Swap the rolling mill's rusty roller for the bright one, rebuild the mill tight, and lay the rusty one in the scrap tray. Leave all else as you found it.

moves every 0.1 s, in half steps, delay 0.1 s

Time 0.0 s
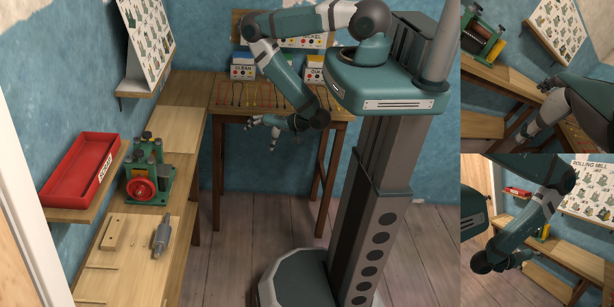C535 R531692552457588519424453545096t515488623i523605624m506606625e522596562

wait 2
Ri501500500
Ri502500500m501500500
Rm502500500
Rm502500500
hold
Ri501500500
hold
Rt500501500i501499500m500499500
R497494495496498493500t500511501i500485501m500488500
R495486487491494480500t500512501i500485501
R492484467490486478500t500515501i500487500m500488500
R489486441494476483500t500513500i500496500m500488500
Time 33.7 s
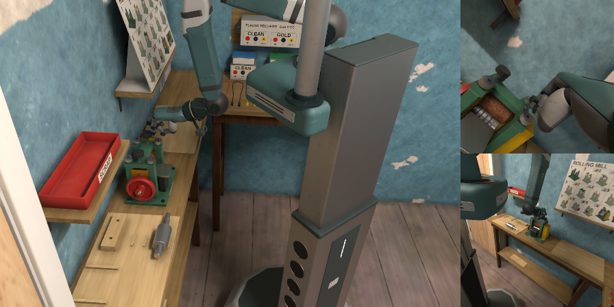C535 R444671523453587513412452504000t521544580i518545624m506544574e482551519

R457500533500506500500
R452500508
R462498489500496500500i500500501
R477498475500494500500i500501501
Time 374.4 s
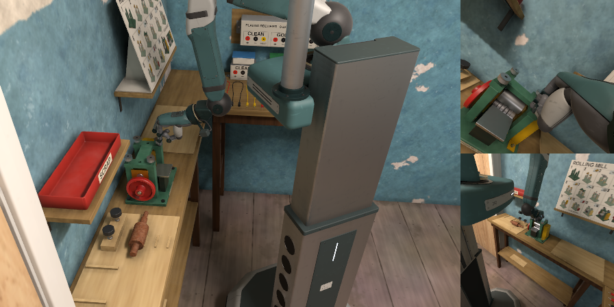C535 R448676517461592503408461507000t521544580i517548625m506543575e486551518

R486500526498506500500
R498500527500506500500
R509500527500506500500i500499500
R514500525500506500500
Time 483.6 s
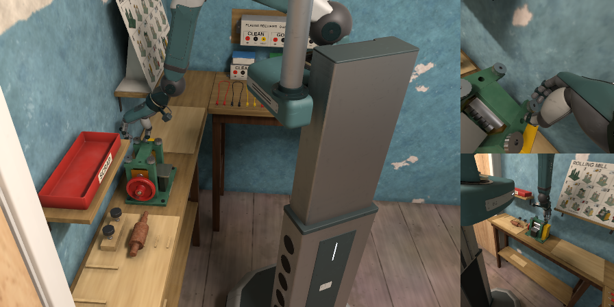C535 R429676523491599514401492492033t516523625i524571625m506570625e489542519

R502504493535462508500
R505504495524474506500t499500500
R503502497514486505500
R500500498505494503500t500499500
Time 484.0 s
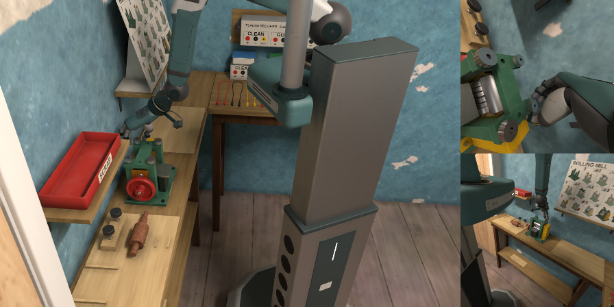C535 R429677523480592534407493463031t514525624i524571625m506570625e488544518

Rt501499500
hold
hold
Rt501505500i500495500m500495500
hold
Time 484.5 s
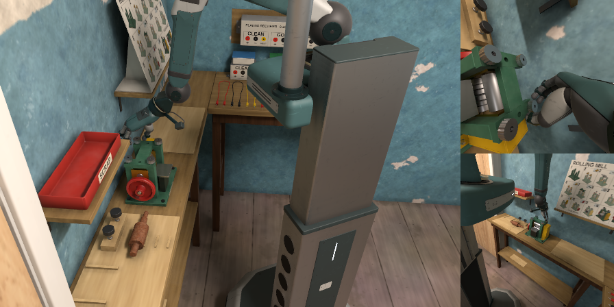C535 R429677523478591536408493461032t514524624i524570625m506570625e488544517

Rt501505500i500495500m500495500
Rt501505500i500495500m500495500
Ri500495500m500495500
Rt501500500i500495500m500495500
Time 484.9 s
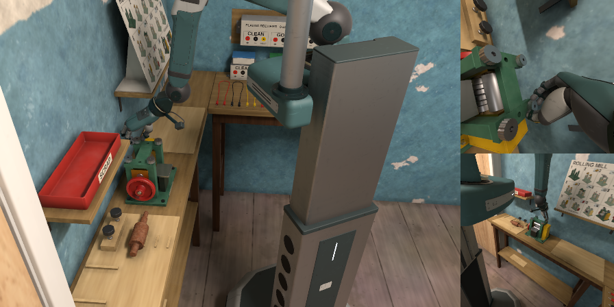C535 R429676523478591536408493461020t515529625i524564626m506564626e488544517

Rt501505499i499497499m500498499
Rt502516495i499493497m500494496
Rt503525491i498489496m499490495
Rt503526490i498488496m499489495
R500500502493508498500i498487495m499488495
R499498502480522493500i498486495
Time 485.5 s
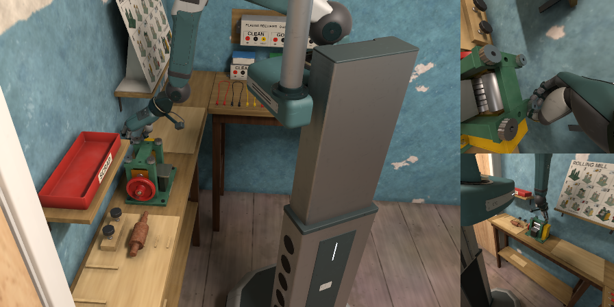C535 R429677523478591536408493461017t515531624i524563625m506562625e488544517

R497498505469532491500
R497496505467538492500
R498496507466538494500
R498498507467540498500
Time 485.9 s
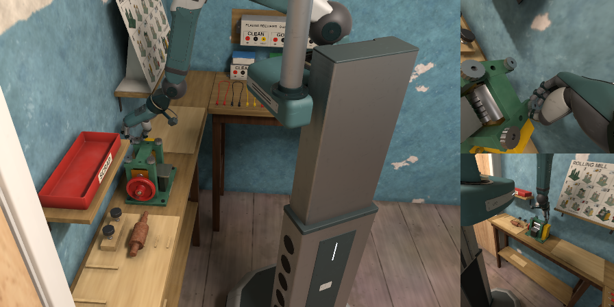C535 R429677523489597520402493483015t511532624i524562625m506562625e489543519

R500498506467540500500t509524491i497489496
R502498508467540502500
R502498508467542506500t513525491
R504500507467542508500
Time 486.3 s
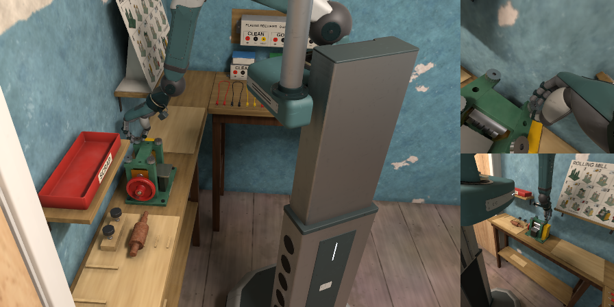C535 R428677523492600498401493515014t508532623i524561625m506562625e489543521

R504500507467540510500
R504500507468538514500t517524492i498488496
R504502507471534515500
R504502507478526512500
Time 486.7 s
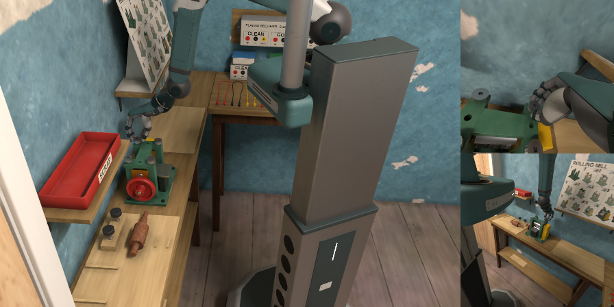C535 R429676523480595477411493545014t509533623i524561625m505563625e489544522

R504502507485516508500
R502502508493508504500
R501502506t515524491i496487495
hold
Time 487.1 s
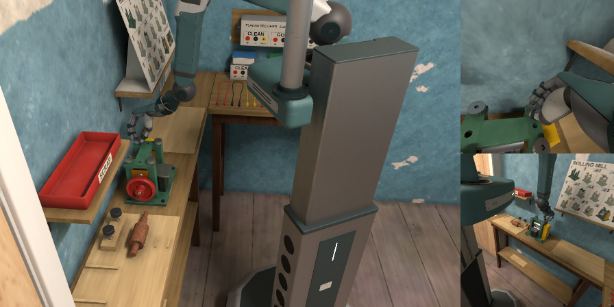C535 R429676524471591470418493557015t511533623i525562626m506563625e488546523

hold
Rt507513497i498492498m500494498
R498502500t499500500i501500500m500501500
Rt499498500i501502500m500503500
R500502500t500496500i501504500m500505500
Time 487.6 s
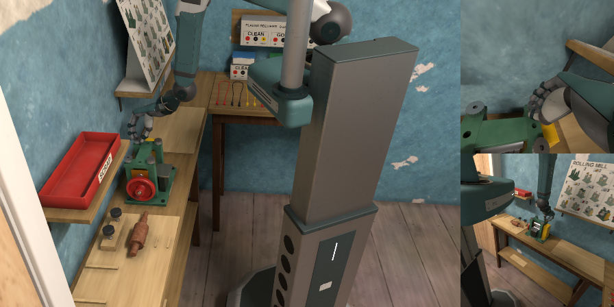C535 R429676524471591470418493557017t511531624i525563626m506563625e488546523

Rt501492500i500508499m500508500
Rt503491500i499506499
Rt504490501i499504500m501503501
Rt504492501i499501500m501500500
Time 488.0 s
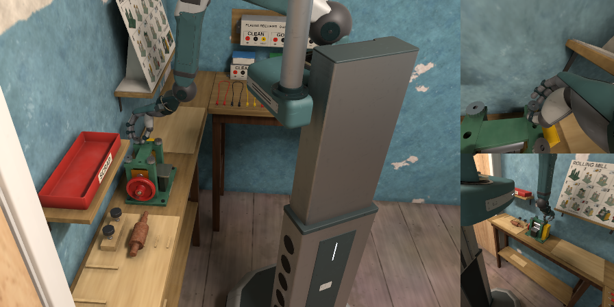C535 R429676524471591470418493557030t513525624i525570625m506570625e488546523

R500500500507492496500
R498500499522476488500t502497501
R495498495533462484500
R495498495539454484500t499500500m500501500
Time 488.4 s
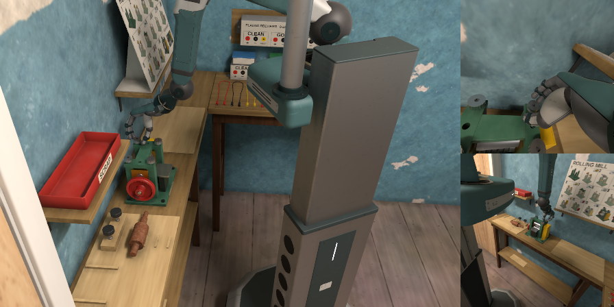C535 R429676524480595477412493546035t518520625i524571625m507570625e489545523

R497500495540452488500t498500500
R499500494541450492500t497501500
R500500494542448496500t496501500
R500502494543448500500t496502500
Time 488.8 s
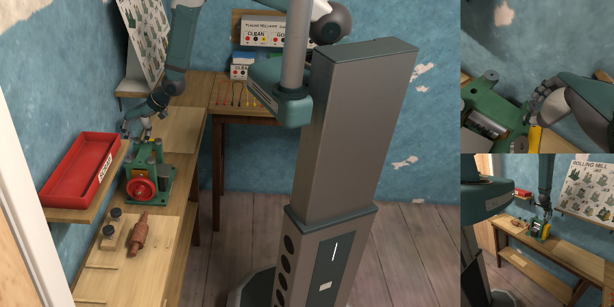C535 R429676523492600503401492508035t517521625i524571625m507571625e489543521

R502502493542452504500
R504504493539454507500
R502504493533462508500
R503504495525474508500t499501499
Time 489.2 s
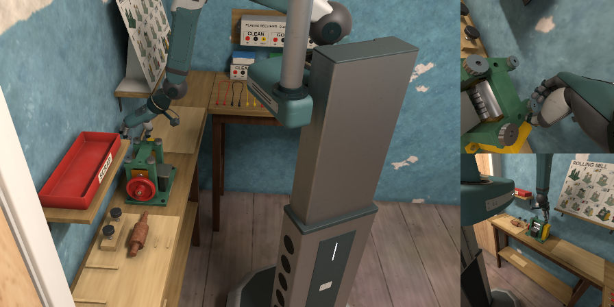C535 R429676523484594529405493470033t514523625i524571625m507571625e489543518

R501502498514486505500
R500500498505494503500t500501500
Rt501500500
hold
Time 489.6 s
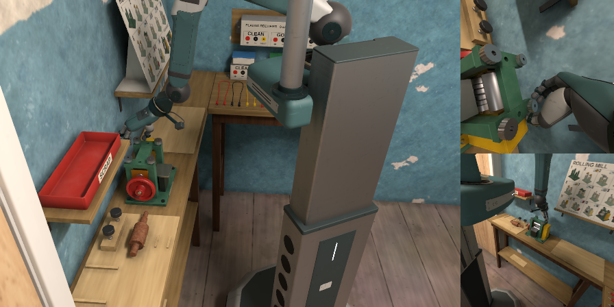C535 R429677523477591536408493460032t514524624i524571625m507571625e488544517

R502500500
Rt501504500i500496500m500495500
hold
Ri500496500
Rt501503500i500496500m500495500
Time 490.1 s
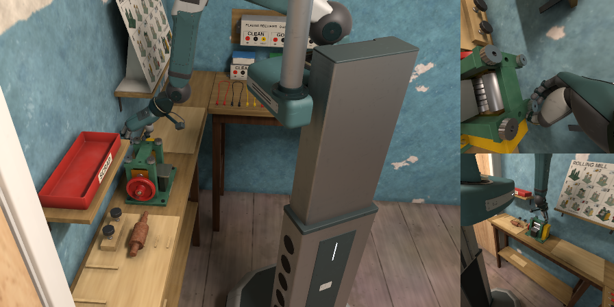C535 R429677523477591536408493461026t515526624i524567625m507567625e488544517

Rt500503500i500496500m500495500
Rt500503500i500496500m499500500
Rt500503500i500495500m500501499
Ri499498500m500497499
Rt502512497i498494498m500491497
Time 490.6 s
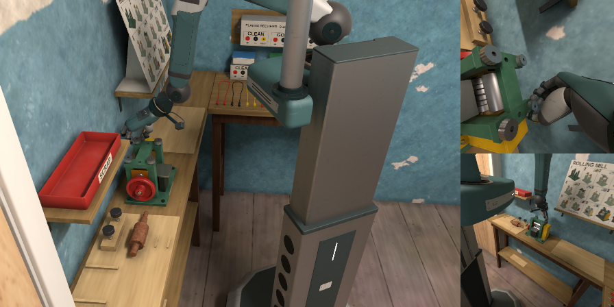C535 R429677523477591536408493461020t515529624i525563626m506565625e488544517

Rt502513496
R500500502493508498500t502515495i499493497m499491497
R499498504480522493500t502516495i499492497
R497498505469532491500
R497496505467538492500
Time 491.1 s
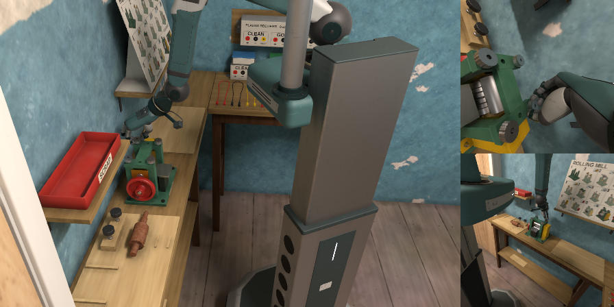C535 R429677523483594530405493468017t514531624i524564625m506563625e489544518

R498496507466540494500t505517494i498491497m500491496
R498498507467540498500t506520493i498490497m500489496
R500498506467540500500t507522492i498490497m500488495
R502498508467540502500t509523492
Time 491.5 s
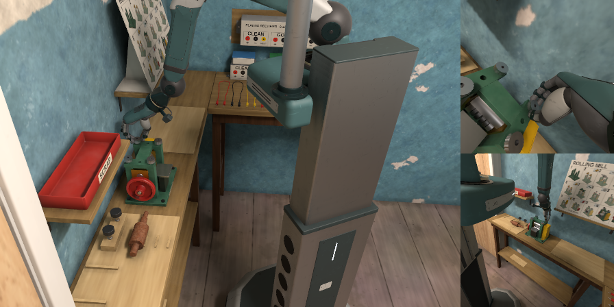C535 R428677523492599509400492499016t510531623i524561624m506562625e489543520

R502498508468540506500t511523492
R504500509467540508500t512523492
R504500509467540510500
R504502507466540514500t513522492
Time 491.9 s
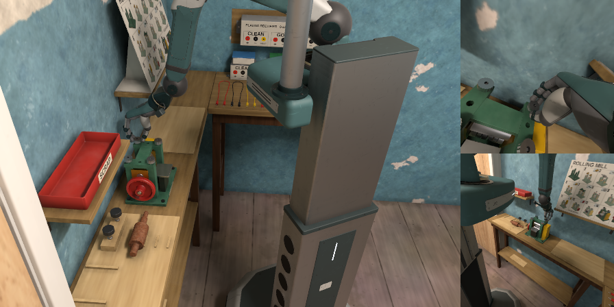C535 R429677523488598487405492531015t508532623i524561625m506563625e489543522

R506502507471534515500
R506502509478526512500
R504502507485516508500
Rt511521492i497488495
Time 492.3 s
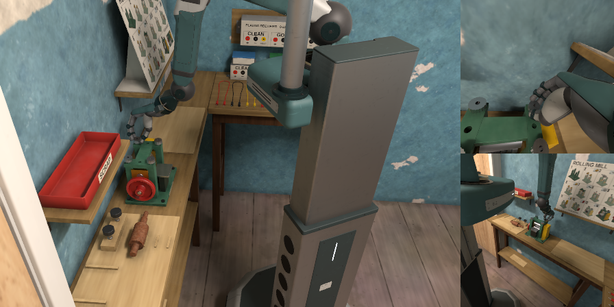C535 R429676524473592471416493555016t511532623i524563625m506563625e488546523

R500500502498502500500
hold
hold
hold
hold
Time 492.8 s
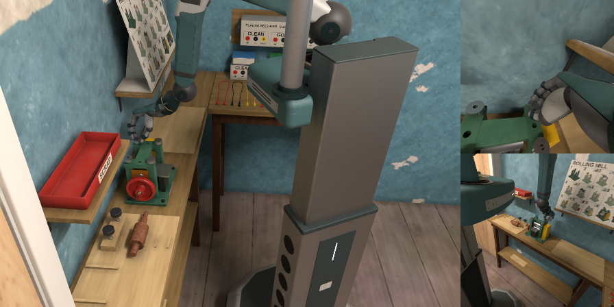C535 R429677524471591470418493557015t512532623i523563625m506562625e488546523

R499502502t511522492
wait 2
Rt506511497i499494498m499494498
Rt499500500i500499500m500499500
Rt500498500i500502500m500502500
Rt500496500i500504500m500504500
R500502502t502493500i500507500m500507500
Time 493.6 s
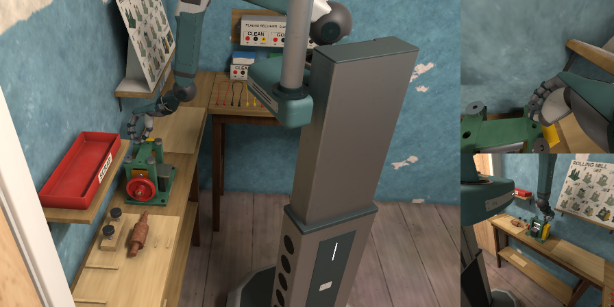C535 R429676524471591470418493557019t512530623i524564625m506563625e488546523

Rt503492501m500507500
Rt504492501i500503500
Rt503494501m500502500
Rt502495501
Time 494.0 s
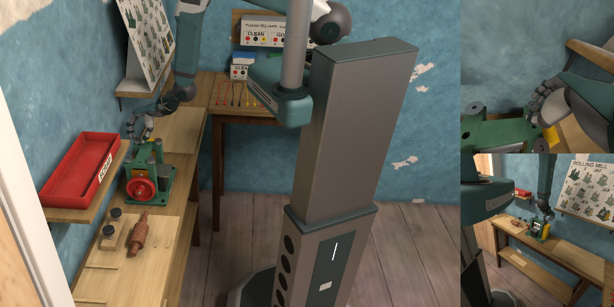C535 R429677524471591470418493558032t515523624i524570625m506570625e488546523

hold
hold
R500500498509490496500t500497501i500501501m500501501
R498500499518480491500t499498501
R497500497522476488500i500501500m500501500
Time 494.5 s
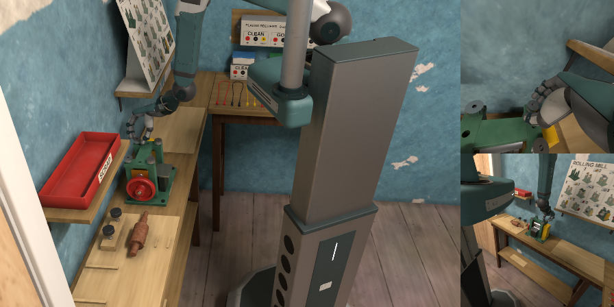C535 R429677524473592471417493555035t517521624i524571625m506571625e488546523

R499500496522474488500t497500500
R498498499522474490500t496500500
R498496499522474490500t495500500
R498486499521476493500
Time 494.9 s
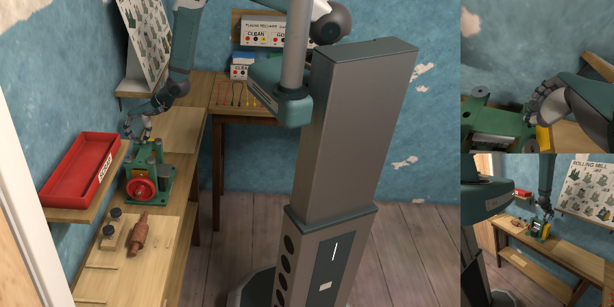C535 R429676524485597483407492537036t517520625i524571625m506572625e489543522

R499476494517478496500t499501499
R501476481516476498500t501502499
R502482468518472498500
R499488461518470500500t501501500
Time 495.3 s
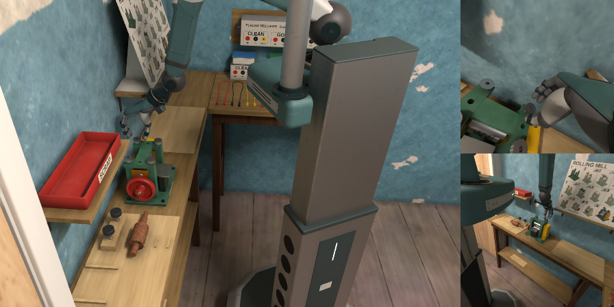C535 R429672522491600495402492518035t514521624i524571625m506572625e491539520

R498492459518470500500
R500494459518470500500
R501494461519470501500
R500494459519470501500
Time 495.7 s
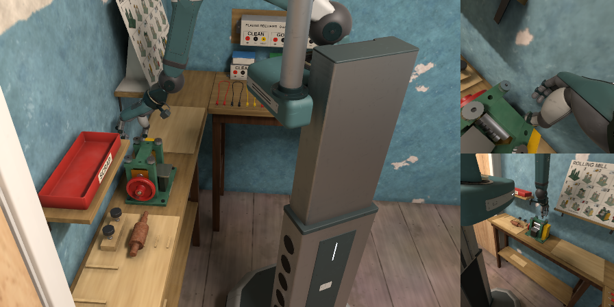C535 R428670515492599508401492494034t515522624i524571625m506572625e491537515

R498494459517472502500
R496496460517470502500
R499500461519470501500
R501506461519470501500
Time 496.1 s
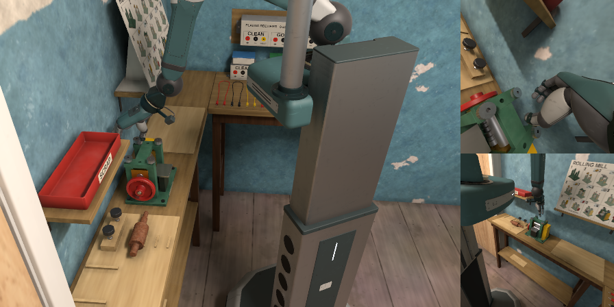C535 R428669507487597520405493470034t515522624i524571625m506572625e492537510

R499512463519470501500
R498522467517474502500
R499528471513478501500
R502528483508488500500
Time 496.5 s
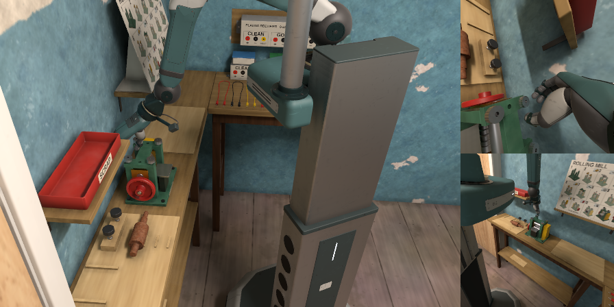C535 R427672499480593530414498449034t515522624i524571625m506572625e491539504

R502524493
R501512498
hold
hold
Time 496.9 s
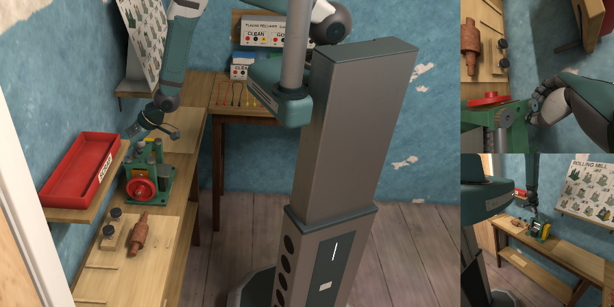C535 R427677497479592532417500444034t515522624i524571625m506572625e489543503

R500500500500500500500
hold
Rt500505500i500496500m500495500
hold
Ri500496500m500495500
Rt500504500i500496500m500495500
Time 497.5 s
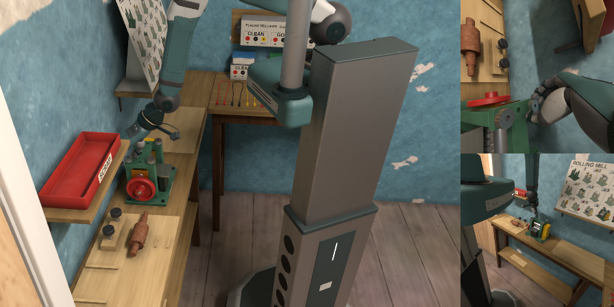C535 R427677497479592532417500444027t515526624i524568625m506568625e489543503

Rt500504500i500495500m500495500
Rt500504500m500495500
Rt500499500i500495500m500495500
Rt500504499i500498499m500498499
Rt501515496i499493498m500494497
Rt502525492i498489496m499490495
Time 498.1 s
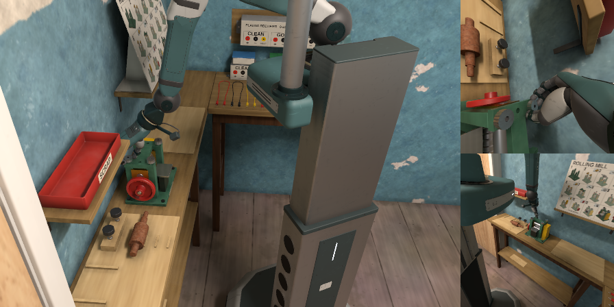C535 R427677497479592532417500444020t515528625i524564626m506562626e489543503

R500500502493508498500t503526490i498487496m499489495
R499498502483524490500t503526490i498485495m499488494
R495498505474534486500m500488495
R496498507472540486500t505525491
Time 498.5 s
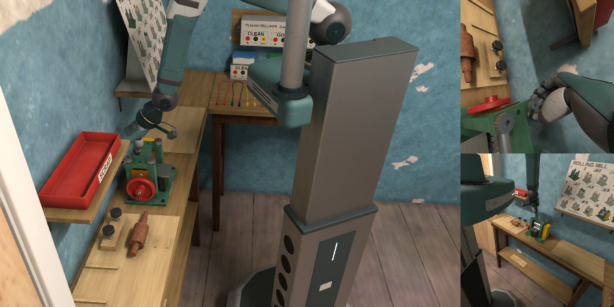C535 R427677497486596525411500454018t513530624i524564625m506562625e489543503

R496498509470542489500t507526490
R498498509471542491500
R498500509470542495500i498491497
R500500508470544497500
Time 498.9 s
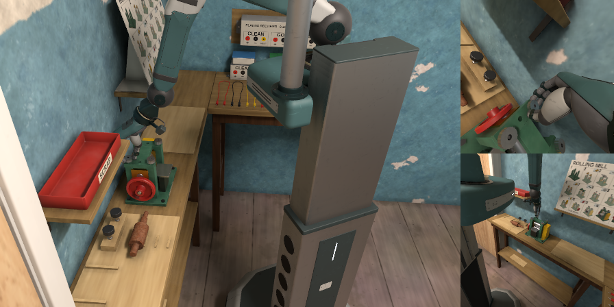C535 R427677497499600505401500484016t513530624i524561625m507562625e489543505

R500500508469544499500
R500500510469542501500
R502500510470542503500
R504502509469542508500
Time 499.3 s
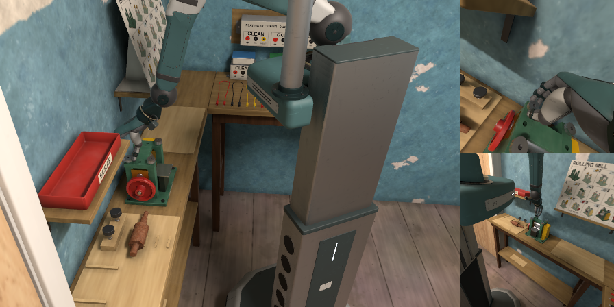C535 R427677498497598483401500517016t513531624i524562625m507563625e489543507

R504502509471536509500
R504502507477528508500t509525491i498489496m499486494
R501502506484518504500
R501502504
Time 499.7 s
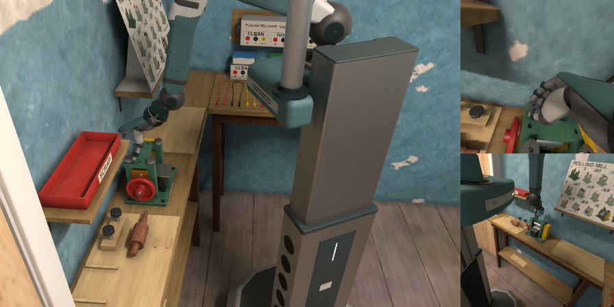C535 R427676498485593466408499540016t512532624i524563625m507562624e488544509

Rt510525491m499488496
hold
R500502502
R500502500t505513496i499494498m499494497
Rt499500500i500501500m499500500
Rt500498500i500502500m500502500
Rt500496500i500504500m500505500
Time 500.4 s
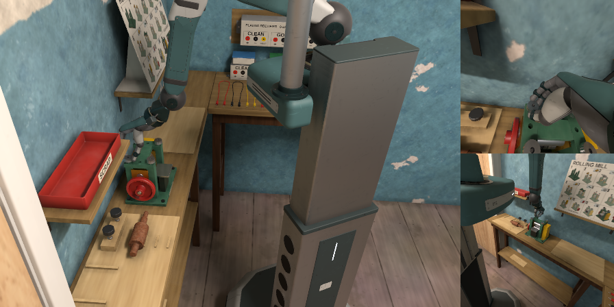C535 R427676498484592465409500542018t511530624i524563625m507561624e488545509

Rt502493500i500507500m500509501
Rt503493500m500509501
Rt503496500m499507501
Rm499502500
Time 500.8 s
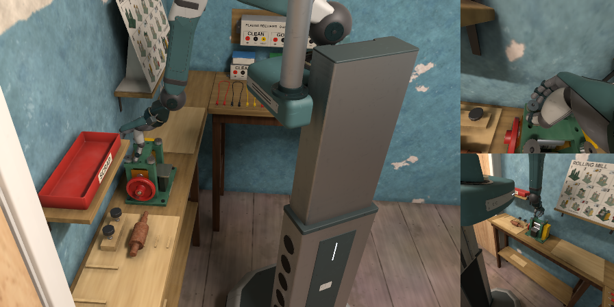C535 R427677498484592465409500542032t513523624i524570625m507570625e488545509

R500500498508490498500m500499500
R497498497523474492500
R497498495533460490500m500499500
R496498493537452493500
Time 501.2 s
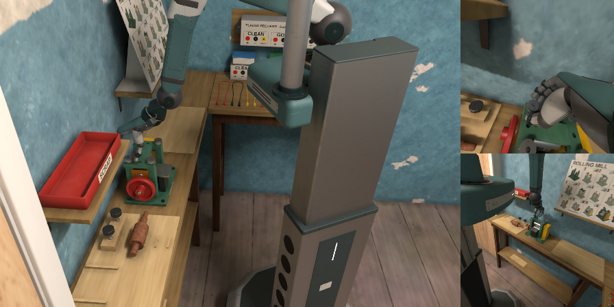C535 R427677498492596474404499529033t515523624i524571625m507571625e488544508

R498496492538448495500i499500500
R500498492539446499500
R500500494538446503500
R502500493537448507500
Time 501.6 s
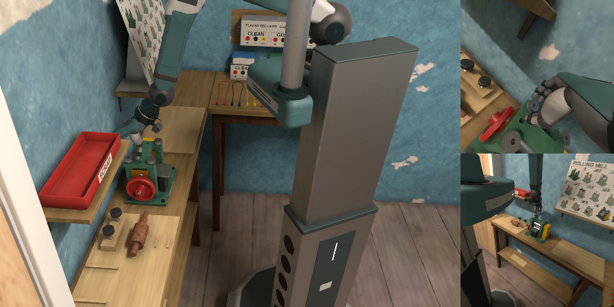C535 R427677498499600502401499489033t515523624i524571625m506571625e489543506

R504500493535448510500
R504502493534452514500
R505502495528460514500
R505502497521472509500
